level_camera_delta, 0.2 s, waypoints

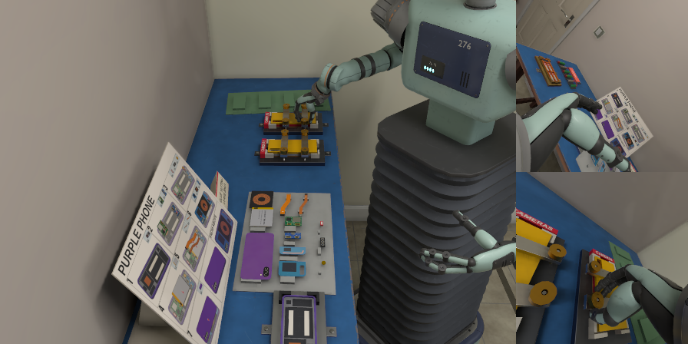R 122 813 1407, 0 100 -1, -78 0 62, 25, tips 8 20 104, 20 58 106, 5 57 105. L 292 580 588, -69 -6 72, 71 -29 65, 81, tips 13 10 103, 18 -89 104, 3 -89 105. Base. Camera 1688, -3 59 81, 100 5 0

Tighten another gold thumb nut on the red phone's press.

R496490500500492500511t504494500i500506499m500505500 L500500500
